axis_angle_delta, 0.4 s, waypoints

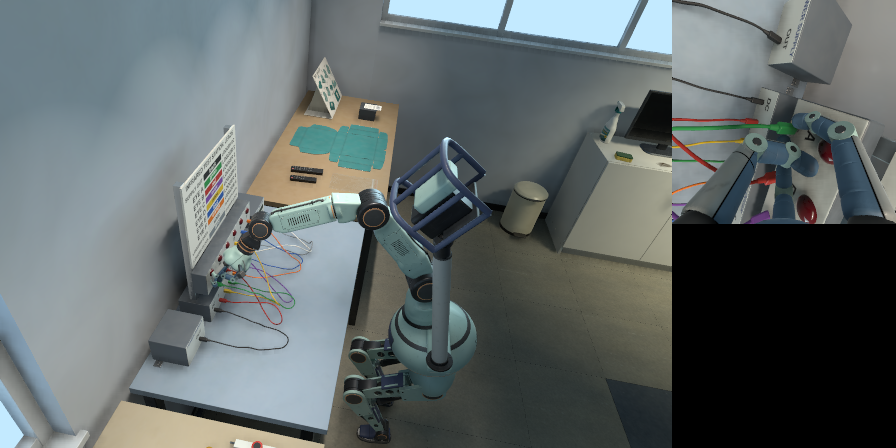R 645 201 161, 47 30 -83, 88 -20 42, 27, tips 0 26 106, 17 10 146, -17 9 147. Base. Camera 212 1174 1236, 6 -79 -61, -98 -16 10

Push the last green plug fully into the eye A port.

position: -2.4 -0.3 0.8; rotation: -0.04 -0.46 0.89 1.5; gripper: 2.7; thumb: 0.0 0.0 0.1; index: 0.0 0.0 0.0; middle: 0.0 0.0 0.0
